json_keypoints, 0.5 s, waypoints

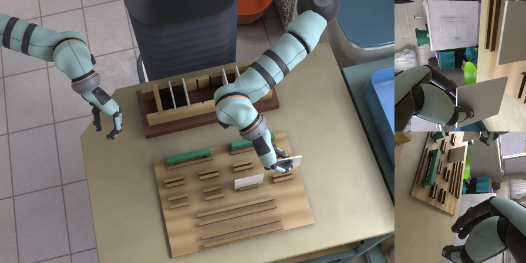R 464 -265 166, 41 -34 -85, 64 77 1, 21, tips 13 22 105, 18 56 105, 3 56 105. L 626 132 128, 8 69 -72, -99 11 0, 0, tips 12 -33 105, 18 -46 106, 5 -46 105. Base. Camera 974 -102 1232, -39 4 -92, 22 97 -5
{"right": {"points": [414.9, -224.2, 268.2, 451.0, -280.3, 166.3, 477.3, -248.9, 166.6], "thumb": [12.7, 22.2, 104.7], "index": [18.0, 55.8, 105.4], "middle": [3.2, 55.9, 105.2]}, "left": {"points": [616.7, 49.3, 214.6, 615.8, 133.1, 128.2, 635.9, 130.9, 128.2], "thumb": [12.4, -33.1, 104.6], "index": [17.5, -46.2, 105.7], "middle": [4.7, -45.6, 105.5]}, "base": [0.0, 0.0, 0.000]}

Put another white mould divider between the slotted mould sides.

{"right": {"points": [414.8, -224.3, 268.1, 450.9, -280.4, 166.3, 477.2, -249.0, 166.5], "thumb": [12.9, 21.8, 104.5], "middle": [3.1, 56.0, 105.2]}, "left": {"points": [532.8, 7.8, 241.8, 562.5, 86.0, 155.2, 580.3, 76.7, 155.2], "thumb": [11.7, -38.9, 102.6], "index": [18.1, -42.8, 105.0], "middle": [3.7, -42.1, 104.7]}}
